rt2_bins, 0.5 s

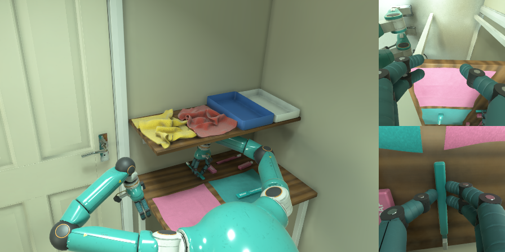R 621 -221 28, 0 12 -99, -1 99 12, 10, tips 0 -14 145, 12 12 147, -12 12 147. L 392 195 123, 1 -26 -97, 100 -4 2, 49, tips 0 34 145, 12 -32 147, -12 -32 147. Base. Camera -629 612 1069, 76 -46 -46, -50 -86 4

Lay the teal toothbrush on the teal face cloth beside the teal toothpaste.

0 113 125 141 183 127 105 255 128 128 128 128 128 128 128 128 128 128 128 128 128 128 128 155 128 128 128 128 128 128 128 128 128 128 128 128
